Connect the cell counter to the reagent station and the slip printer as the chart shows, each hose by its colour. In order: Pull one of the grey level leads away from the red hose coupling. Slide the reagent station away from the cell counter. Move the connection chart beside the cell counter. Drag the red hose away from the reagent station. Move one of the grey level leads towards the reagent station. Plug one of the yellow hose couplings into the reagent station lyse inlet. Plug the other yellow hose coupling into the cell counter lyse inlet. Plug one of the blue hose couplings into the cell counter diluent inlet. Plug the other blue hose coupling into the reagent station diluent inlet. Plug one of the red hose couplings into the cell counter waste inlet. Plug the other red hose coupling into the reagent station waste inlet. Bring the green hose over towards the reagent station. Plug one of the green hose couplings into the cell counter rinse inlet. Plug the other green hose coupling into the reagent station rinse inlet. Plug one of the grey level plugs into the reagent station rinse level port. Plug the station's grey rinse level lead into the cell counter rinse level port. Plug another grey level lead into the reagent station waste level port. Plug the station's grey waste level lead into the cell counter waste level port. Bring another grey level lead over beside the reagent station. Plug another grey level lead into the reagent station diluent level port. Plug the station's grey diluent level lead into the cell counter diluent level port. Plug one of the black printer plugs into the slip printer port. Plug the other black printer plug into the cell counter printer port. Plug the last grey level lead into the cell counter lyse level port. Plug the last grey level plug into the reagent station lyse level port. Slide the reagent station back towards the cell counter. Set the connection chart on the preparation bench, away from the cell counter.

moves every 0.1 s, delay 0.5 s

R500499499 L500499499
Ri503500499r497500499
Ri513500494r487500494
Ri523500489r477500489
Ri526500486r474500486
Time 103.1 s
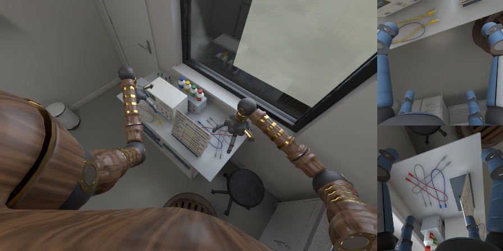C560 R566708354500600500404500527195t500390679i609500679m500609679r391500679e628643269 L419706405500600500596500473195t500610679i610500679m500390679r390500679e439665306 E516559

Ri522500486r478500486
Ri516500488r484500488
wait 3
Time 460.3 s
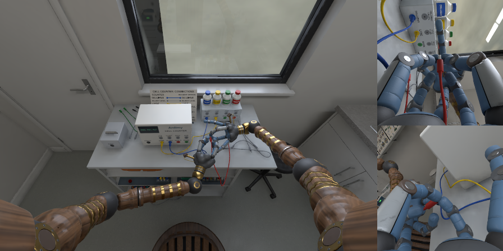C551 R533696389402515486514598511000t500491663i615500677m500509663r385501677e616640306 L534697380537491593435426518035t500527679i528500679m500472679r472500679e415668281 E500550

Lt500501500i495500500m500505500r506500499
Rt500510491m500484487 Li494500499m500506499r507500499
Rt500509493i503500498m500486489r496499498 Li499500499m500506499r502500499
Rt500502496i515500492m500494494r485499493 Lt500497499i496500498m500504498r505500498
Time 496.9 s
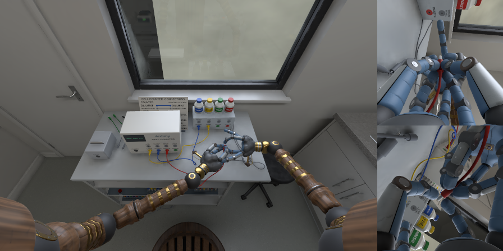C551 R554700377404518520486403518014t500482663i632500668m500517663r367500667e632650266 L552699368567513573451434557010t500515678i514500678m501486678r485501678e417674263 E500550

R512498502
R517496497i501500499 L499499500500500501500e504501499
R524489497499501497500e516486498 L502498506503498507500e508500505
R528481500498501493500 L506497512505496513500e513499514
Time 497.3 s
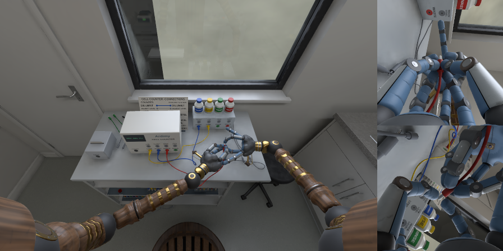C551 R555700379404518520486403518013t500483663i644500659m500517663r355500658e632649267 L552699368567513573451434557010t500515678i514500678m501486678r485501678e417674263 E500550

R526473506497500489500 L508498512505496516500e513497521
R519468512496500487500 L507499511505496517500e512496524
R513466515496500486500 L505498511505496518500e512495525
R508468516496500486500 L505497511505496518500
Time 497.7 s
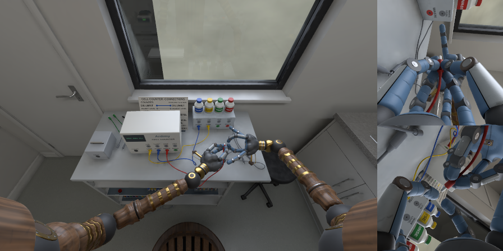C551 R563698379404520521484403519013t500483663i646500657m500517663r354500658e635647267 L552699370566514574453431555010t500515678i514500678m501486678r485501678e418674263 E500550

R506470517497500486500 L505497510505497517500
R504473518497500486500 L505497509505497517500
R503475519496500486500 L505497509504497518500
R501477521496501486500e508454533 L505498509504497518500
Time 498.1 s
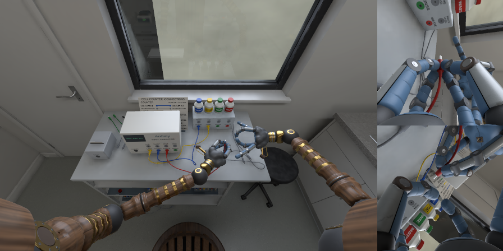C551 R572686384410538520467409524013t500483663i646500657m500517663r354500658e648631270 L555699376556524579470417547010t500515678i514500678m501486678r485501678e422672273 E500550

R500478521497501486500e504453535 L505498509504497518500
R498479521497500486500 L505498509504497518500
R497481522497500486500 L505497509504498518500
R497483523497501486500 L505498508503498518500
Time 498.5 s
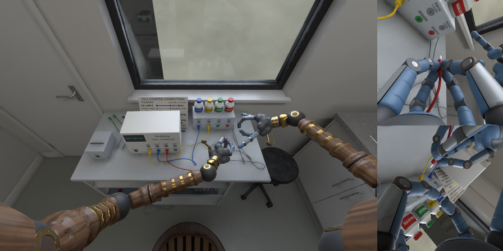C551 R575675392420558517448420529013t500483663i646500657m500517663r354500658e655612281 L558698381545532583492409540010t500515678i514500678m501486678r485501678e429669284 E500550

R496483524497501485500e484459540 L505497509503498518500
R496484524496501485500e480461539 L505497509503498518500
R495485525496501486500e475465540 L505498510503498518500
R495487526497501486500 L506498511502498518500
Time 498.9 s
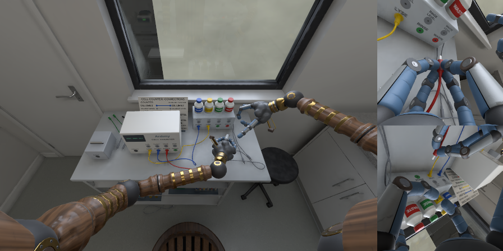C551 R575667402434574514433434533013t500483663i646500657m500517663r354500658e655592295 L560698385532538587517408534010t500515678i514500678m501486678r485501678e437664296 E500550

R495487527497501485500 L506498511502498518500
R494488528497501485500 L506498512502498518500
R494491530497500485500e456482540 L507500514501498518500
R494494532497500485500e450485540 L509501519501498516500
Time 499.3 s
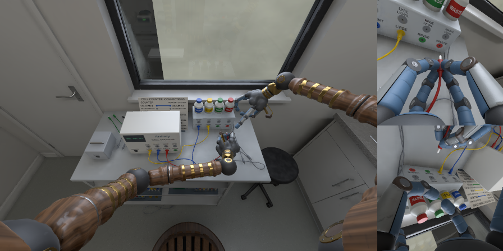C551 R574661413452587510421452538013t500483663i646500657m500517663r354500658e647575311 L562698390518541589540414531010t500515678i514500678m501486678r485501678e448657305 E500550

R493497536497501485500e443495540 L514506529501499510500
R493502536498501485500e440504537 L517514537500499503500
R494511529498501488500e444512531 L513526531
R495518521499501490500 L506535519
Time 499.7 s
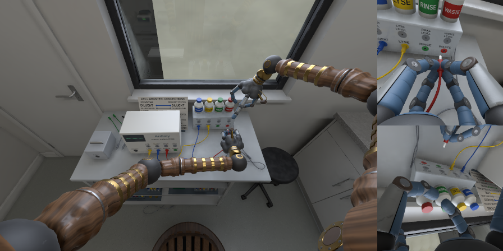C551 R573657426471596505413472540013t500483663i646500657m500517663r354500658e632564327 L565697396503542591562428531010t500515678i514500678m501486678r485501678e461649312 E500550

R497520511500500493500 L501535509
R499518502 L499529503
R500512498 L499518500
R500504497
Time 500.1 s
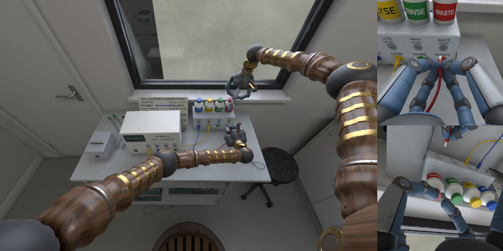C551 R572659440491600501410491542013t500484663i646500657m500517663r354500658e608564341 L571705410497541591568434532010t500515678i514500678m501486678r485501678e480640314 E500550

hold
L497499499
hold
hold
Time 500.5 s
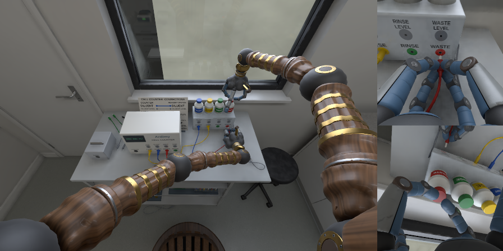C551 R571667444497600501409497542013t500484663i646500657m500517663r354500658e600570345 L572718413498541591568433531010t500515678i514500678m501486678r485501678e490639308 E500550

hold
L498498498
hold
hold
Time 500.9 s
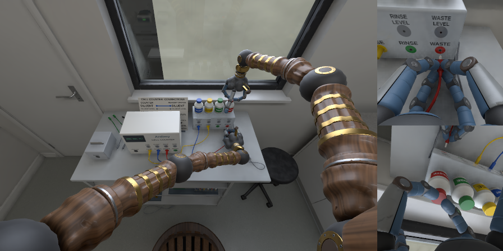C551 R571667444497600501409497542013t500484663i646500657m500517663r354500658e601570345 L572719413498541591567433531010t500515678i514500678m501486678r485501678e490639308 E500550

hold
R497499497 L497498498 B501499500
R495499496 L495498497 B501497500
R494499496 L492498497 B502494500
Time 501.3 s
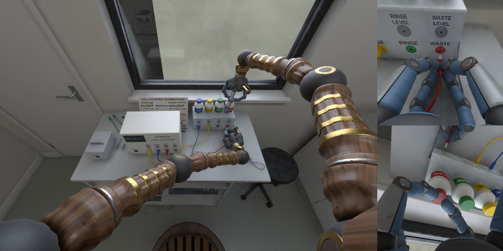C551 R571667444497600501409497542013t500484663i646500657m500517663r354500658e601570345 L572719413498541591567433531010t500515678i514500678m501486678r485501678e490639309 E500550

R491498496 L491498496 B503492500
R489498496 L489499496 B503490500
R487499495 L487500495 B504488500
R486499493e492500504 L485499494 B504486500
R486498494 L486498495 B505486500
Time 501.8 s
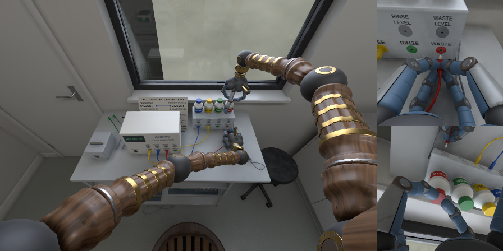C551 R570667443497600501409497542013t500484663i646500657m500517663r354500658e602569345 L570718412498541591567433532010t500515678i514500678m501486678r485501678e487640309 E500550

R486498494 L485499495 B504486500
R485498494 L486498495 B504487500
R486499494 L487498495 B504488500
R488498494 L488499495 B504489500
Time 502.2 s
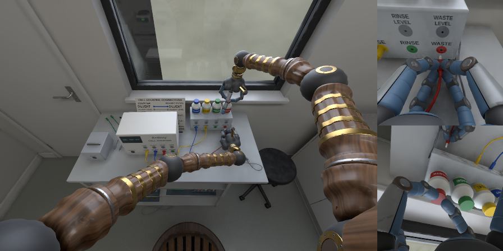C551 R565667441497600501409497542013t500484663i646500657m500517663r354500658e601568345 L565718411499541591567433531010t500515678i514500678m501486678r485501678e479644311 E500550

R491499496 L490500496 B503491500
R493499497 L493499497 B502494500
R495499497 L495498498 B501497500
R496498497
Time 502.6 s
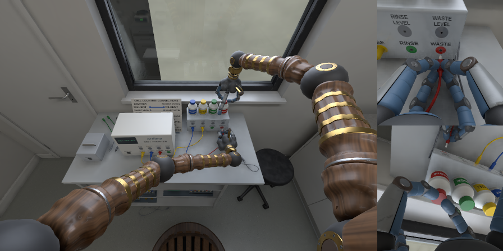C551 R559667440497600501409496542013t500484663i646500657m500517663r354500658e600567345 L560718409499541591567433531010t500515678i514500678m501486678r485501678e470647311 E500550

hold
hold
hold
hold
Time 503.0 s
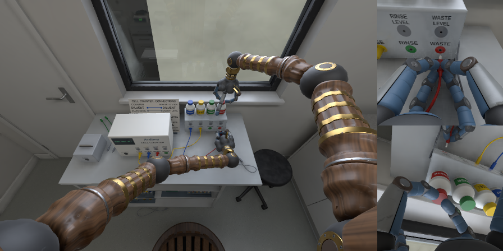C551 R556667439497600501409496542013t500484663i646500657m500517663r354500658e599567345 L556718408498541591568433531010t500515678i514500678m501486678r485501678e466649311 E500550

R500505499m500499500 L500497505
R499510499t500505497i498500502m500492495r501500501 L500496510501500500500
R499511499t500502500i501500500m500497500r500500499 L500497509
R499508499t500505497i498500502m500492495r501500501 L499499505
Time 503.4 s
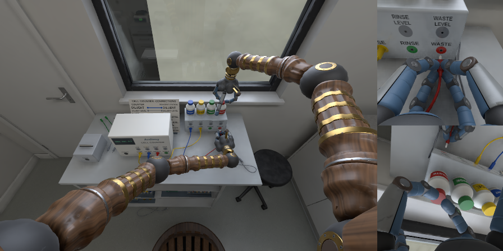C551 R556667439497600501409497542013t500484663i646500657m500517663r354500658e600567345 L557718408499541591567433531010t500515678i514500678m501486678r485501678e467649311 E500550

R499508499t500511492i494500505m500487491r504500504 L499500504
R499510499t500516486i491500507m500481484r507500505 L499502505
R498511500t500513489i492500506m500488490r509500507 L499501505
R497511500t500511493i495500504m500493496r508500506 L498500505
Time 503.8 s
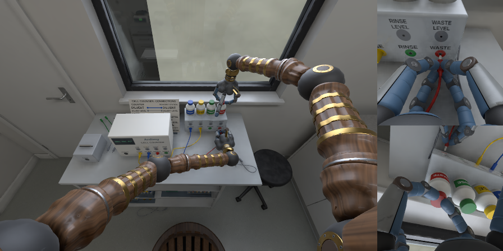C551 R557670439496600501409496542006t500485662i645500658m500511659r354500658e599569346 L557718411498541591568433531010t500515678i514500678m501486678r485501678e469647312 E500550

R496511500i497500502m500493498r508500506
Rt500514491m500489495r508500505
R497510500t500515489m500489494r508500505
Rt500515489i498500501m500490495r507500504
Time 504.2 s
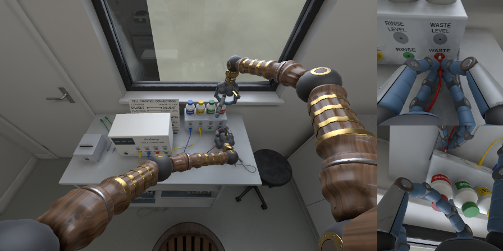C551 R557672439496600501410496543000t500488659i633500668m500503652r362500664e599571347 L557718414498540591568433531010t500515678i514499678m500486678r485501678e470646313 E500550

Rt500513491i496500502m500493498r507500504
Ri495500503m500494499r506500503 L499499504
Rt500512492i495500503r505500503 L499498506
Ri495500503m500495500r504500502 L498498508
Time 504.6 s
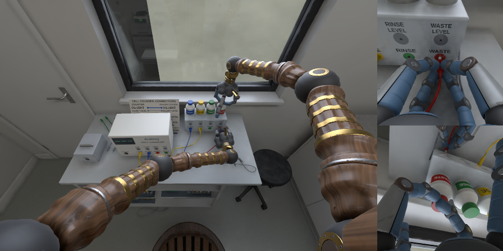C551 R557673440497600501410496543000t500487660i630500670m500502650r372500671e598572347 L557718415498541591568433531010t500515678i514499678m500486678r485500678e471646314 E500550

Rt500511492r504500502 L498499508
Ri498500501m500496501r502500501
Rt500511493r502500500 L498499505
Ri499500500m500497502
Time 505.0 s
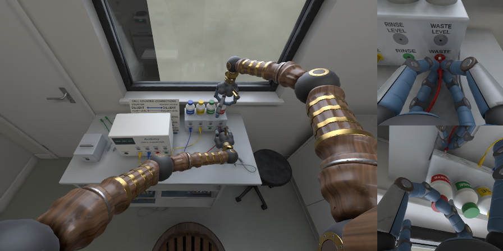C551 R557673440497600501410496543000t500487661i625500673m500502650r379500675e598572347 L557718415499541591568433531009t500515678i514499678m500485678r485500678e471646314 E500550

Rr502500500
Rt500510493i499500500
Ri497500501m500498502r501500501
Rm500498503 Lt500488493i482501489m500519489r519500489
Rt500510494i496500501 Lt500478486i468501477m500533477r533500477
Ri497500501 Lt500469476i456501462m500544462r544500462
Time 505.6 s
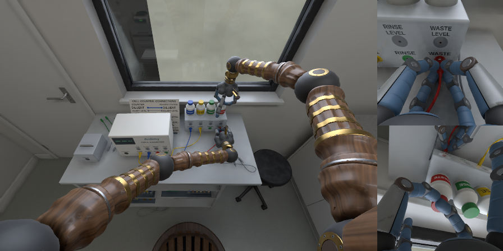C551 R557673440497600501410496543000t500487661i619500676m500501650r384500677e598572347 L557718417499541591568433531009t500514678i514499678m500485678r485500678e471645314 E500550

L497499508m500545462r544500462
R497509500m500499503 L497500512
Rt500509494m500500504 L496500515t500471478m500545462
Rt500508494m500501505 L496500518
Rm500502505
Rt500507495m500502506 L496500513
Rm500503506
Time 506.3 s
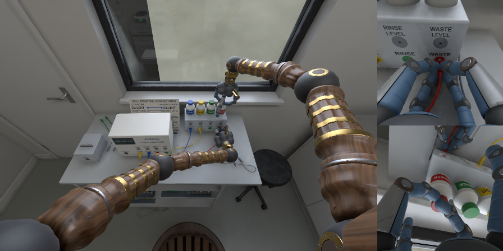C551 R557673440497600501410496543000t500486662i616500677m500501650r384500677e598572348 L557718417499540591568433531007t500512676i513497677m500486678r486500677e472645315 E500550

hold
L497500510
L497500506
L497500503
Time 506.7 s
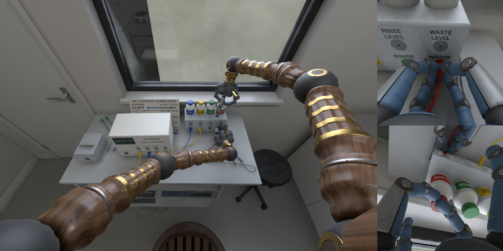C550 R557673441497600501410496543000t500486662i616500677m500501650r384500677e598572348 L557718419499540591568433531006t500511676i512496676m501485678r486499677e473644316 E500550

L498500500
Rt500509494m500501505 L498500497
L498500495
L499500495
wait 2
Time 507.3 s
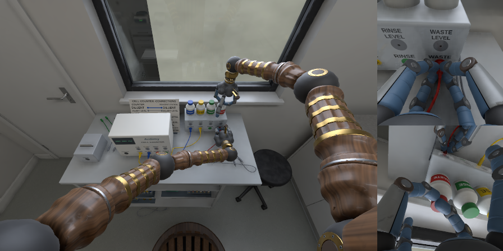C551 R557673440497600501410496543000t500486662i616500677m500500649r384500677e598572347 L557718418499540592568433531007t500512676i512497677m501485678r486500677e472645315 E500550

R498503500t500508494i503500499m500503506r497500498 Lt500475481i462503468m499540466r539500467
R498497500t500501497i514500493m500511510r485500492 Lt500494493i485503487m499517485r517500486
R497488500t500494499i519500489m500519512r476500485e494493503 L499500495t500517501i514503500m499488498r488500499
R496478499t500492500i521500487m500522512r478500486 L499499495t500525502i525502502m499476501r477499501
R494471496500501499500t500492502i518500487m500518508r484500489 L499497494t500526504i528501504m499472504r473498503
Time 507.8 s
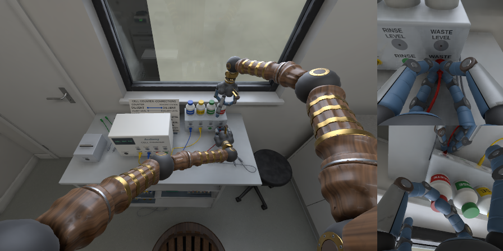C551 R557673439497600501410496543000t500486662i616500677m500500649r384500677e599572347 L557718417499540592568433530007t500512676i512497677m501486678r486500677e471645314 E500550

R492470492500502499500i512500491m500508503r490500492 L499495494t500514502i519500503m499475503r481499503
R485476489500503500500t500499501i507500494r494500495 L500493487t500503501i507500501m499484502r493500502
R479483487499503500500 L499491478i500501500
R474488485499504500500r496500496e491491503 L499487466i498500500r502500500
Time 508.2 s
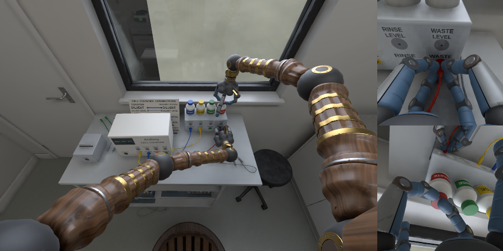C551 R556668438497600501409497542014t500481661i633500668m500515660r364500666e599567345 L557718416499541591568433531027t500525676i521500676m501479675r479501675e470645312 E500550

R472491484500504499500i501500499 L499482458m500500501
R473494483500505499500 L500474458m500503500
R473495482499505500500 L498469460m500505500
R473497482499505500500 L489469464m500507499
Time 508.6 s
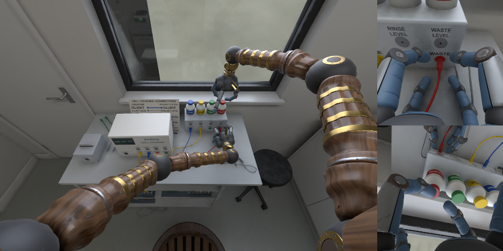C551 R551658435497600501411497546026t500477663i645500658m500523663r357500660e601561345 L557715411499541591568433531065t500539679i539500679m500454679r461500679e467647312 E500550

R473498483499505499500e487497504 L478471468m500507499e472508494
R472498484500505499500e487496504 L469475470500499499500
R472498483500504500500e487497505 L464479471500500498500
R473499482499504500500 L461481471500500498500
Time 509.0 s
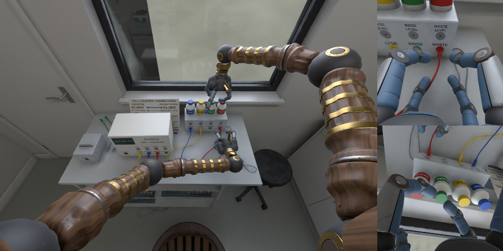C551 R540655428498600501415498553026t500477663i646500657m500523663r357500660e599556345 L557704393499541591567433531063t500538679i538500679m500455680r462500679e458653309 E500550

R474498483499504500500 L461482472499500497500e459508487
R477498485500503500500 L461484472498500496500e458501493
R481499488500502500500 L459484473498500497500e457498494
R485499491500502500500 L459484473499499497500e458497492
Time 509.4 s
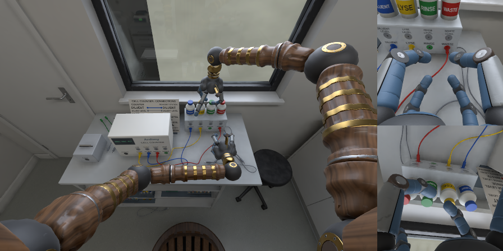C551 R528655421500600501419499559026t500477663i646500657m500523663r357500660e595553346 L546694379501542591567432531057t500538679i538500679m500461679r462500679e442658304 E500550

R489499493 L460485473498499496500
R494498496 L460484473498500497500
L462485474499500498500
L470489479499499498500
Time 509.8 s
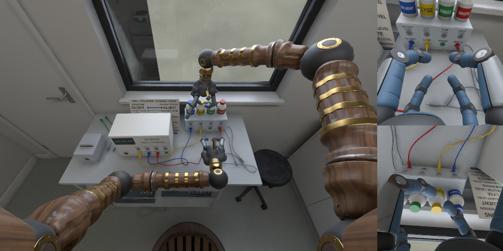C551 R518655415500600500422500563026t500477663i646500657m500523663r357500660e592551347 L529687367504544590563429531057t500538679i538500679m500462679r462500679e422660299 E500550

L480493486e481495495
R501500498 L490496493
hold
L500500499
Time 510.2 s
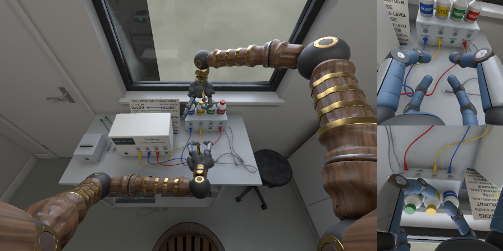C551 R516654414500600500423500564026t500477663i646500657m500523663r357500660e591551348 L513680355508545589560426532057t500538679i538500679m500462679r462500679e404656296 E500550

hold
R500499499
hold
L500500499
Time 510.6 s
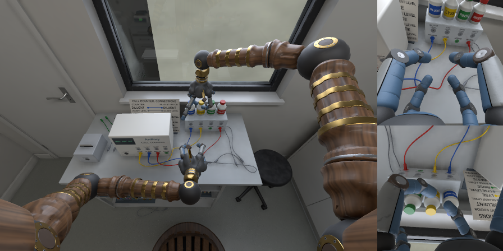C551 R516655414500600500423500564026t500477663i646500657m500523663r357500660e591551348 L507678352508546588559426533057t500538679i538500679m500462679r462500679e399654295 E500550

hold
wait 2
L500500499 B500501500
B500506500
B500512500
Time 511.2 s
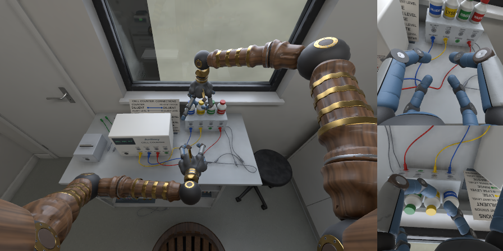C551 R516655414500600500423500564026t500477663i646500657m500523663r357500660e591551348 L507678352507546589559426534057t500538679i538500679m500462679r462500679e399655295 E500550

B500518500
B500525500
B500531500
B500536500
B500541500
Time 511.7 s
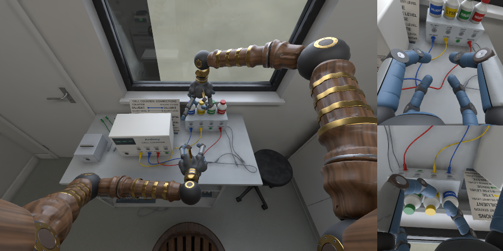C551 R515655414500600500423499564026t500477663i646500657m500523663r357500660e589551348 L507679352507546589559426534057t500538679i538500679m500462679r462500679e398655295 E500550

B500546500
B500550500
B500554500
B500558500
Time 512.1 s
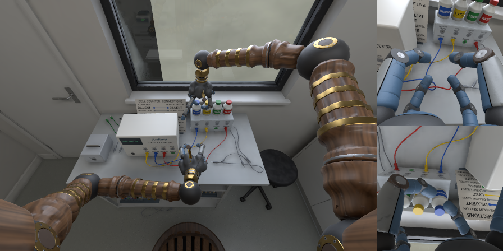C551 R515655414500600500423500564026t500477663i646500657m500523663r357500660e590551348 L507679352507546589559426534057t500538679i538500679m500462679r462500679e399655295 E500550

B500561500
B500564500
B500566500
B500567500
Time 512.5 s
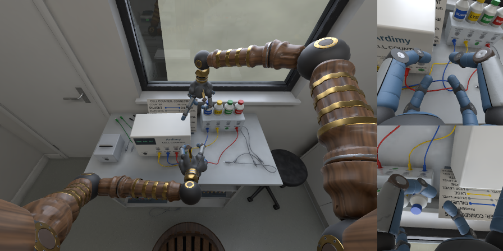C551 R515655414500600500423500564026t500477663i646500657m500523663r357500660e590551348 L507679352507546589559426534057t500538679i538500679m500462679r462500679e399655295 E500550

B500568500
B500569500
B500568500
B500567500
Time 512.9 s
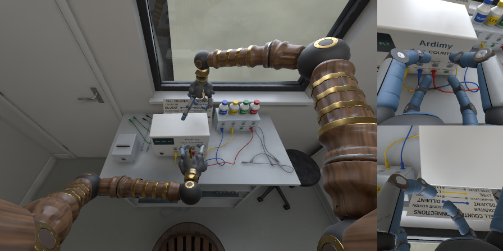C551 R516655414500600500423500564026t500477663i646500657m500523663r357500660e590551348 L507679352507546589559426534057t500538679i538500679m500462679r462500679e399655295 E500550

B500566500
B500564500
B500561500
B500558500
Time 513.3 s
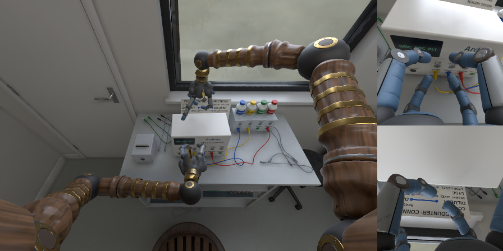C551 R516655414500600500423500564026t500477663i646500657m500523663r357500660e591551348 L508679352507546589559426534057t500538679i538500679m500462679r462500679e399655295 E500550

B500555500
B500551500
B500546500
B500541500
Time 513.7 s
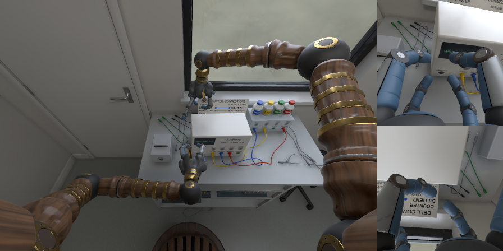C551 R516655414500600500423500564026t500477663i646500657m500523663r357500660e591551348 L508679352507546589559426534057t500538679i538500679m500462679r462500679e400655295 E500550

B500536500
B500531500
B500525500
B500518500
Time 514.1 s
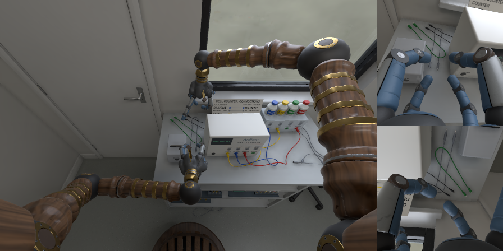C551 R516655414500600500423500564026t500477663i646500657m500523663r357500660e591551348 L508679352507546589558426533057t500538679i538500679m500462679r462500679e400655295 E500550

B500512500
B500506500
hold
hold
